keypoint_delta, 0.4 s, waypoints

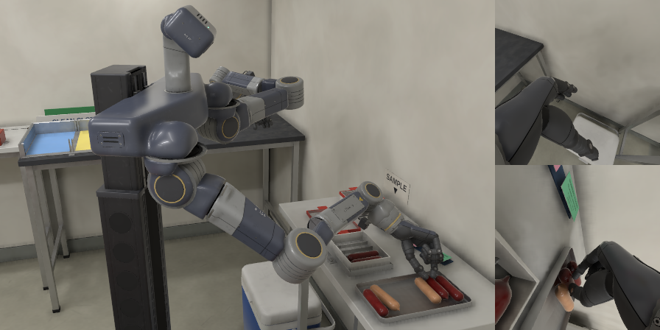R 437 659 969, 18 71 -69, 97 0 25, 0, tips 14 35 123, 16 57 125, 7 43 74, -10 40 65, -21 39 59. L 52 494 1714, 40 84 -36, -50 -13 -85, 96, tips 15 12 123, 21 -106 124, 4 -106 125, -13 -107 122, -28 -104 102. Base. Camera 694, 0 36 93, 100 1 0

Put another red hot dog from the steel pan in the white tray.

R497501499483501496516501504t501491501i499516501m500501500r500500501l500500502 L500500500500500500500500500 B500500500
